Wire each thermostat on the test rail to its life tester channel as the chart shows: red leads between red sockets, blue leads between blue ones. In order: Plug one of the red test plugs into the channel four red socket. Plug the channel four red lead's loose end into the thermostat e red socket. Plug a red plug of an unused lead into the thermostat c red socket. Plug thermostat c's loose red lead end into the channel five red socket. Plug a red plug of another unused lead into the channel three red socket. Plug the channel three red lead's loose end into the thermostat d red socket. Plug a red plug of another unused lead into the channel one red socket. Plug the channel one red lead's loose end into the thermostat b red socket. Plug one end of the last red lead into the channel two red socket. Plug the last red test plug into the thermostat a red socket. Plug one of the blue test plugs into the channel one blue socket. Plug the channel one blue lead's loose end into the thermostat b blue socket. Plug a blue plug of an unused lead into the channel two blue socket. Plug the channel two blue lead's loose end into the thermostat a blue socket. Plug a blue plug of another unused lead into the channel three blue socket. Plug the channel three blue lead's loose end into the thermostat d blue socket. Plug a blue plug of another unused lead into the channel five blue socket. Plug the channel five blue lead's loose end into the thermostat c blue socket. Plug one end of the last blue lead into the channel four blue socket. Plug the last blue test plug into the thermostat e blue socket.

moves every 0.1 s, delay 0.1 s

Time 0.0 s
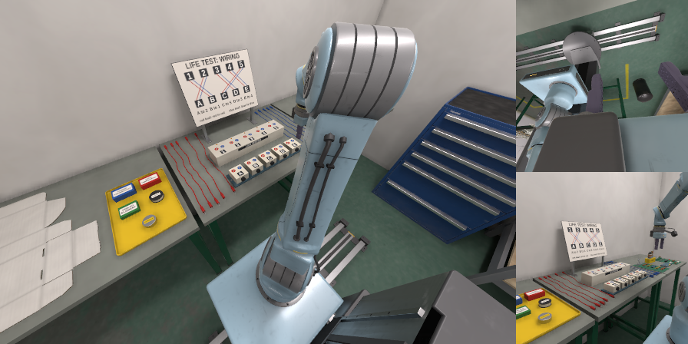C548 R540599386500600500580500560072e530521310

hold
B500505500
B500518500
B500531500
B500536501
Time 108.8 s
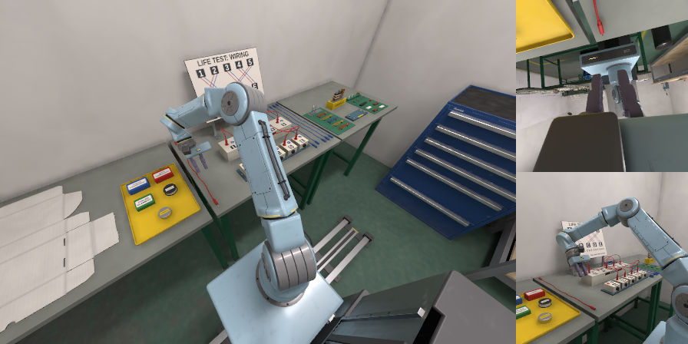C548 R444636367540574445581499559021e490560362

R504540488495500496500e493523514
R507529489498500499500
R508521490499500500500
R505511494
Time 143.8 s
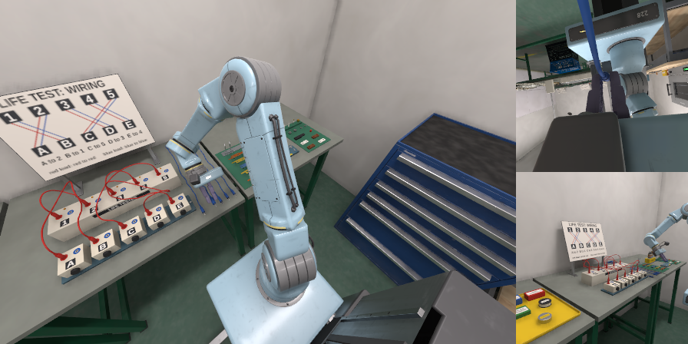C548 R463622330540572443582499557010e500533335

R485460494
R461470514
R449482527e477522529
R447489530500500502500e472528533
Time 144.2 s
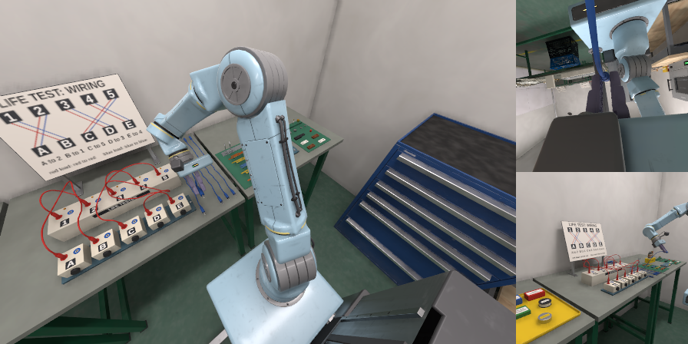C548 R451608333541572443582499557010e497534335

R445493531501500506500e471527528
R444494532503500509500e471526522
R444494532505501513500
R443494533505502516500
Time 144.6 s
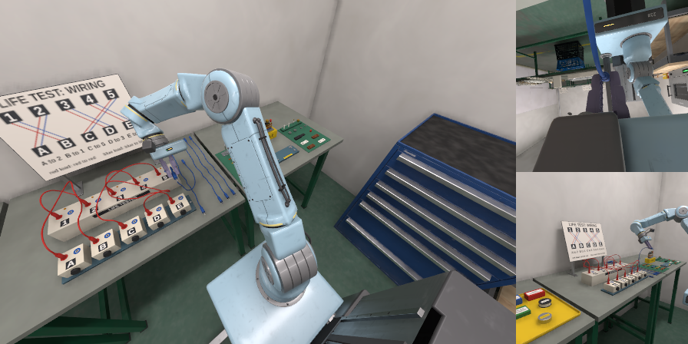C548 R427605346531578446581507558010e485545345

R443494533506502518500
R442494534508503519500
R442493533510504520500
R442493533511505520500
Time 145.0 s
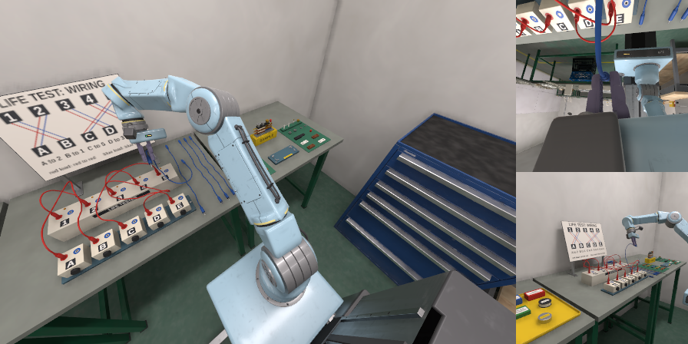C548 R403601360506589455579523557010e473555348

R440493529512506520500
R437494522513507519500
R438494506515507517500
R438494492517508515500
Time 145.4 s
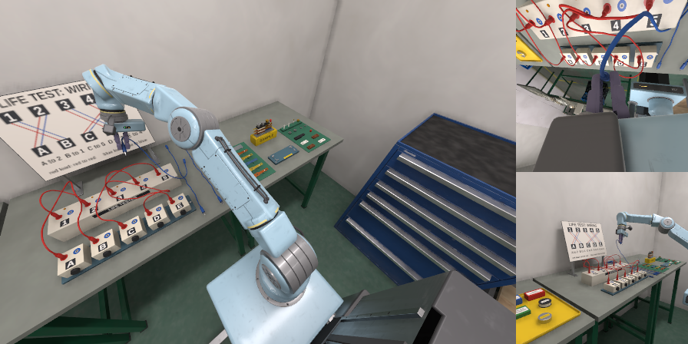C548 R377598369478594474576533555010e459565345

R443493478519508513500e482496475
R447495468521507511500e486488470
R452494462522507509500e483489463
R453495460523506507500
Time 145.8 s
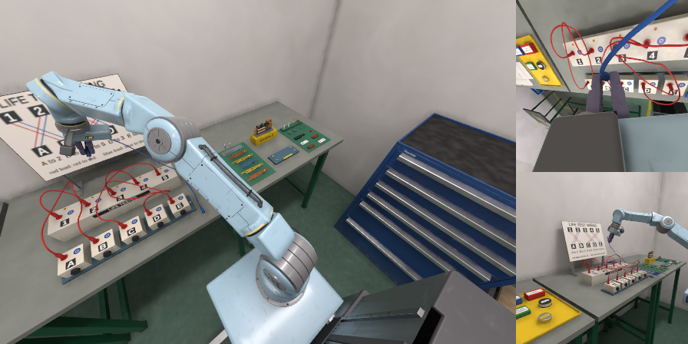C548 R354595356462592505577529556010e450562331

R454496460523505505500
R456497462521504504500
R463504467518503502500
R470512474515502501500
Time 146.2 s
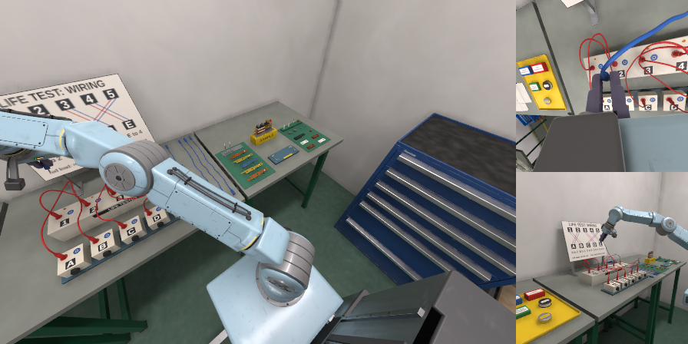C548 R336595340459584534580515559010e436570311

R474515479513502501500
R481521483511501501500
R488530488510500501500
R494531495509500501500
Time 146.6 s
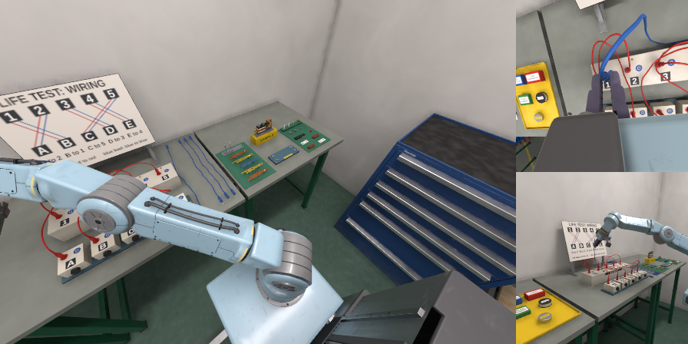C548 R328604333458576549580506559010e429578301

R494538495509500500500
R496544497508501500500
R499545501506500500500e498506502
R500541501e497508505
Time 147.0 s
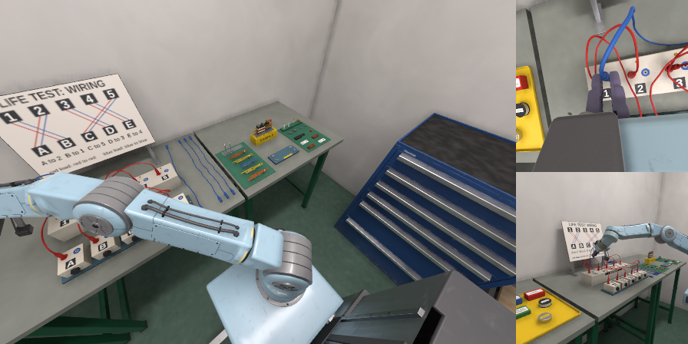C548 R326622332458570558581499559010e428580300

R500531500
R500521499
R500513500
R501505500
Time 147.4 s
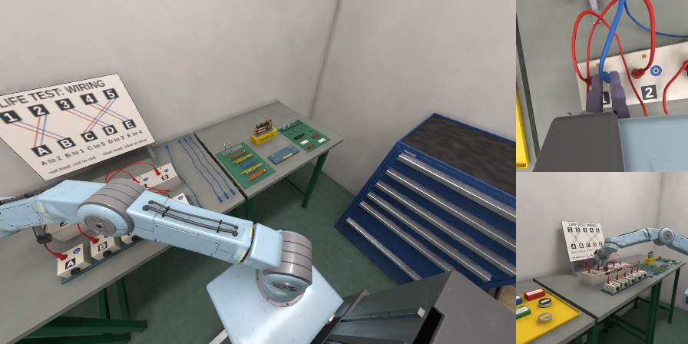C548 R326632332458570558581499559010e427582301

R501502500
hold
hold
hold
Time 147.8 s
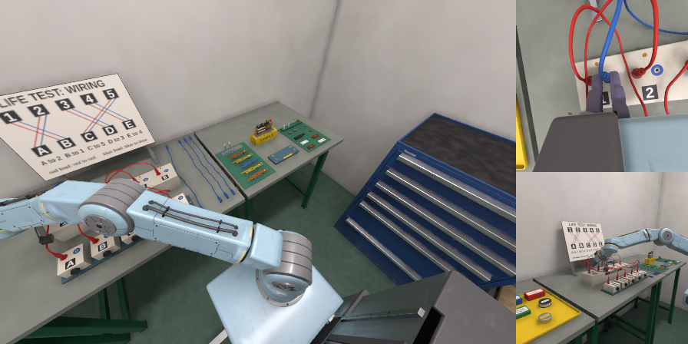C548 R326633332458570558581499559010e427582301

R500505500501501501500
R499510500
R499511500
R500509501501500500500
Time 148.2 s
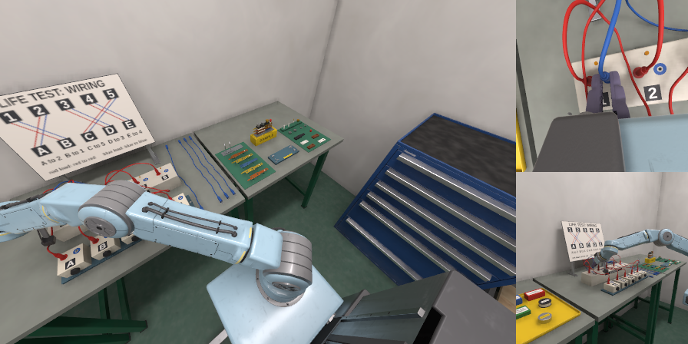C548 R326636332458569559581499558010e427584301

R500508500
R500508499
R500507500
R500507500
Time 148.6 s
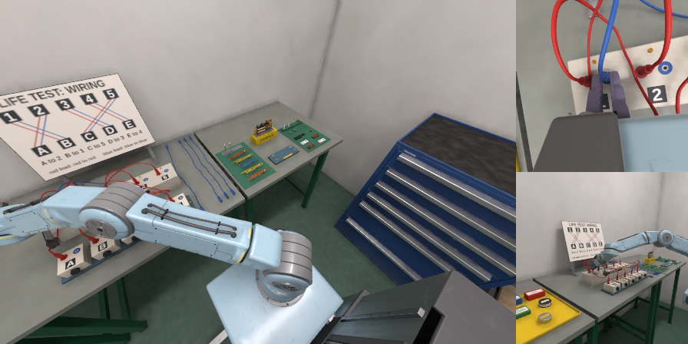C548 R326639332458569559581499558010e426585301

R500506500
hold
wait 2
R500505500
R500508500
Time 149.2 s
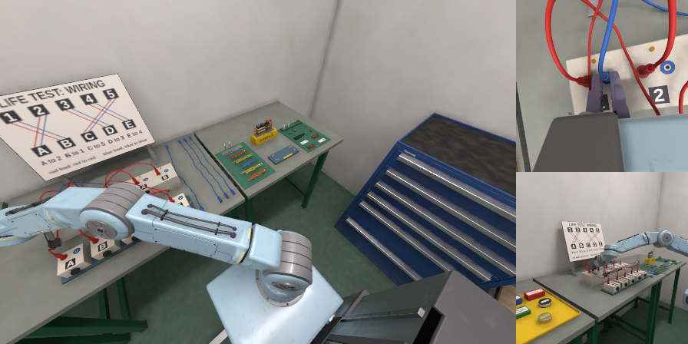C548 R326640332458569559581499558010e426586301

R500511500
R500513500
hold
R500509500
